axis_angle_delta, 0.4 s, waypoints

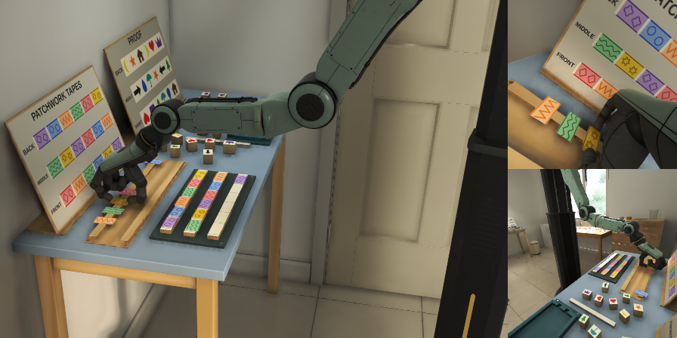R 705 119 807, 1 0 -100, 97 24 1, 21, tips 22 28 129, 23 84 130, 8 52 85, -13 49 76. Base. Camera -183 1212 1565, 40 -81 -43, -89 -45 3

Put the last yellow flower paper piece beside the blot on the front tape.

position: -0.9 -0.8 1.3; rotation: 0.16 -0.08 -0.98 4.0; gripper: 1.9; thumb: 0.1 0.2 0.0; index: 0.0 -0.1 0.0; middle: 0.0 0.0 -0.1; ring: 0.0 0.0 -0.1
base: 0.0 0.0 0.0
